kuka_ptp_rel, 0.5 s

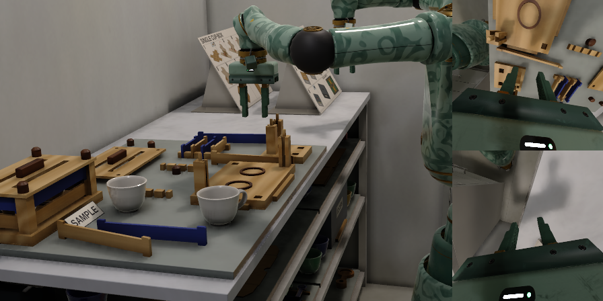R joints 130 74 -115 123 -116 109 -108, 400 -346 179, 0 0 -100, 87 50 0, 40. L joints 96 34 -81 90 128 -119 5, 542 173 155, 0 0 -100, 100 -2 0, 39. Torso joints 284. Base. Camera 97 1752 500, 30 -92 -26, -95 -30 -5

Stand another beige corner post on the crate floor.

R: PTP_REL {A1 0.00, A2 -0.05, A3 0.02, A4 0.03, A5 0.01, A6 0.01, A7 0.07}
L: PTP_REL {A1 2.74, A2 -15.19, A3 -3.74, A4 -3.62, A5 0.23, A6 2.81, A7 10.82}
